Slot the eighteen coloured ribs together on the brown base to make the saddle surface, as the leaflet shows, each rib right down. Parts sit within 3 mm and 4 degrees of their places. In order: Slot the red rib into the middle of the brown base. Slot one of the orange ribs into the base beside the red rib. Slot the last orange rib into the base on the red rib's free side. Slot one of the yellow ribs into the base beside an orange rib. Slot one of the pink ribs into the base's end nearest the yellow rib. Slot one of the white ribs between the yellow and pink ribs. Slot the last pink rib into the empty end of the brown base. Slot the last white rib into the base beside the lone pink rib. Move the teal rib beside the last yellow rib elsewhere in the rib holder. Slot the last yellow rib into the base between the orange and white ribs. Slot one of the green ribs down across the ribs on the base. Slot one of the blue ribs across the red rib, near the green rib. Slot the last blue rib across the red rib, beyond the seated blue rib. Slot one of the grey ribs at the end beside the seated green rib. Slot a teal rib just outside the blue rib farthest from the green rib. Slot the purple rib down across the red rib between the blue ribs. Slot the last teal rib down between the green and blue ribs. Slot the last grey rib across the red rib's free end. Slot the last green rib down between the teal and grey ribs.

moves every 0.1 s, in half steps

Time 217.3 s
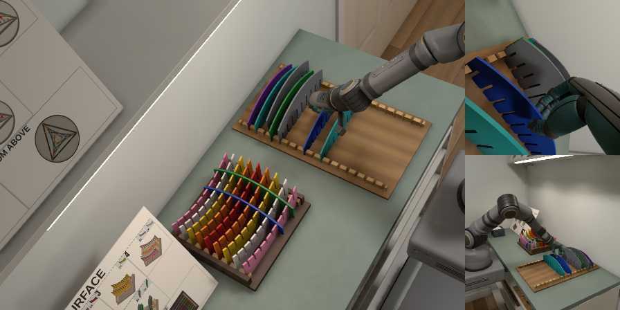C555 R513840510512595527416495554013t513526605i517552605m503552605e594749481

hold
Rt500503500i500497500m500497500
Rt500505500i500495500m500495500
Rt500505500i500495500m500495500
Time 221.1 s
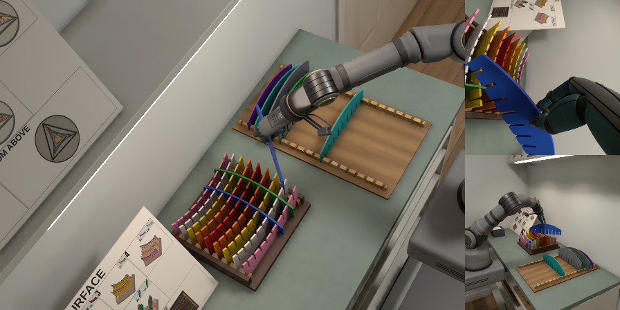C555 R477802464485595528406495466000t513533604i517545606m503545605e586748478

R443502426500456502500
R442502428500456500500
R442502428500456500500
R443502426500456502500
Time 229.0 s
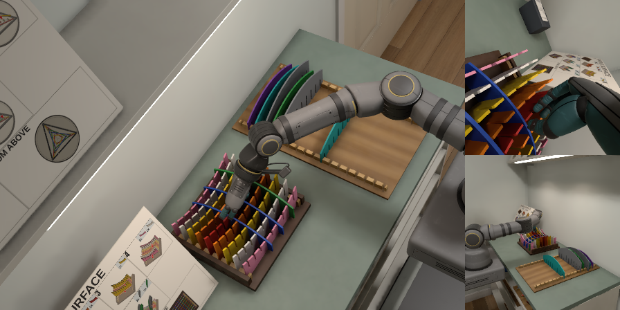C555 R453827434469594512451495413013t513527605i518552606m503552606e553783473

R518424541500520500500
R525450563498528500500e543460530
R532476579498536500500e551466536
R534490587498542500500e554466534
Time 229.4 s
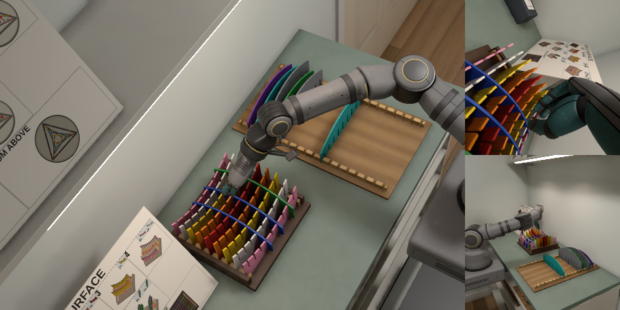C555 R457818445471594516436494423013t513527605i518552606m503552606e559775477

R535496592500544498500e555460529
R535500594500544498500e552462524
R535500594500544498500e549462517
R535500592498544500500
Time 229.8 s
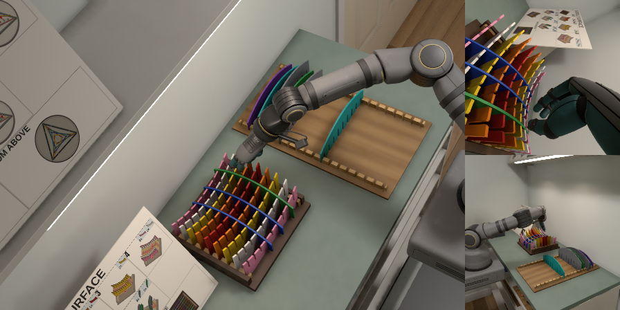C555 R463818461478595523418495443013t513527605i518552606m503552606e569768482

R535498592498544500500
R535500592500544500500
R535500594500544498500
R535498594500544498500e529468496
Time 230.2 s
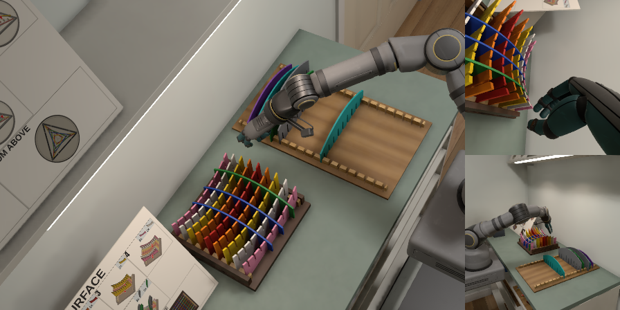C555 R469818477485595528406495467013t513527605i518552606m503552606e576761483

R535498594498544500500e527476498
R535498594500544500500e523478497
R535498594500544500500
R533500593500544500500
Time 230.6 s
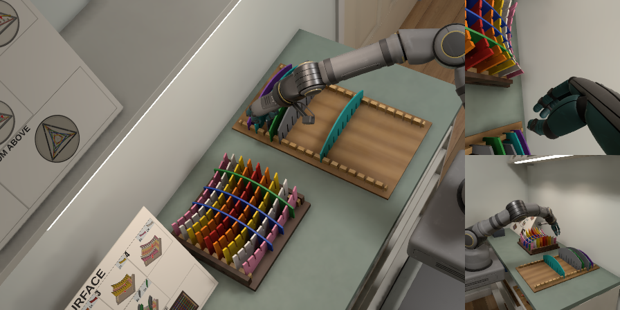C555 R475818494493595530400495493013t513527605i518552606m503552606e581757482

R533500593500546500500
R535500594500546500500
R535498594500544500500e502496498
R535498594500544500500
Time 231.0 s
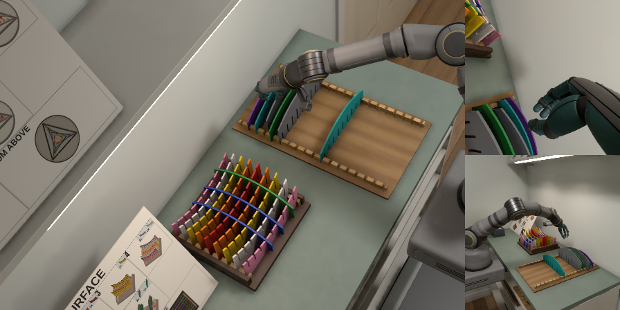C555 R481818510501595531402495520013t513527605i518552606m503552606e582754481

R533500591498542500500
R532500587500542500500
R529510580500538500500
R525520571500532500500
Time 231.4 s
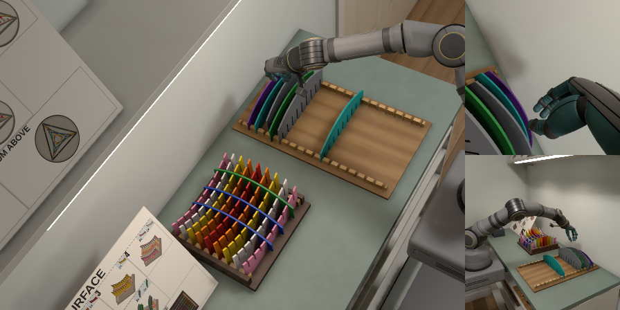C555 R487819525508595529410495544013t513527605i518552606m503552606e581755481

R518536549500522500500
R510542529500514500500e490522510
R504532511
R501516504
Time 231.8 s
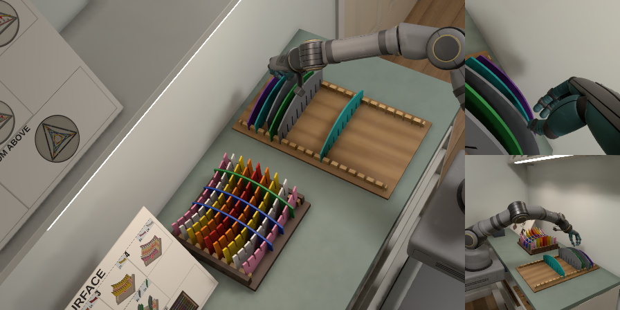C555 R489825530511596527414495551013t513527605i518552606m503552606e579759483

hold
hold
hold
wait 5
R500510498
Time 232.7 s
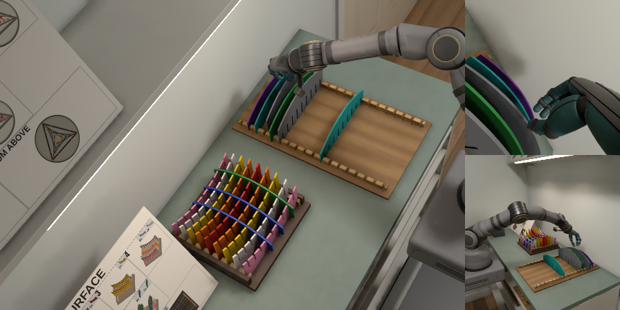C555 R489826530511596528414495551013t513527605i518552606m503552606e579759483

R501522496
R501532496
R500534498
R500530500
